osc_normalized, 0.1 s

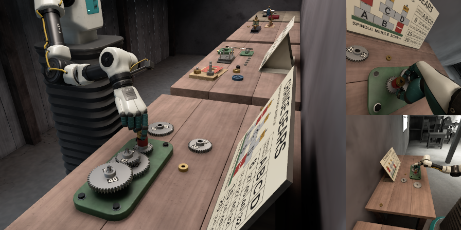R 522 -470 952, 0 1 -100, 77 -64 -1, 22, tips 14 22 124, 15 73 125, 7 45 64, -10 42 57, -22 42 52. Base. Camera 889 -1098 1354, -34 83 -44, 93 37 -3

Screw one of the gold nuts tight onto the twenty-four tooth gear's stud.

[-0.042, -0.010, 0.002, -0.001, 0.000, 0.084, 0.47, 0.000, 0.000, 0.000, 0.000, 0.000, 0.000, 0.000, -0.003, 0.009, 0.000, -0.001, 0.016, 0.000, 0.000, 0.000, 0.000, 0.000, 0.000]
